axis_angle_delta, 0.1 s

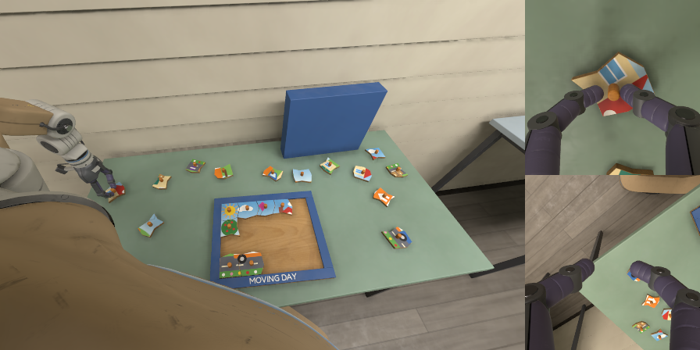R 320 -289 326, 0 0 -100, 0 100 0, 33, tips 0 -25 146, 0 25 146. L 156 711 26, 0 0 -100, 73 68 0, 15, tips 0 15 146, 0 -16 147. Base. Head 31 52. Camera 84 42 628, 53 32 -78, 52 -85 0

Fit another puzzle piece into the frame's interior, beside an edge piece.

right position: 0.0 0.0 0.0; rotation: 0.79 0.61 -0.04 0.1; gripper: 3.4; thumb: 0.0 0.0 0.0; index: 0.0 0.1 0.0
left position: 0.0 0.1 0.0; rotation: 0.70 -0.71 -0.01 0.1; gripper: 0.6; thumb: 0.0 -0.5 0.0; index: 0.0 0.5 0.0
head: -0.1 0.0
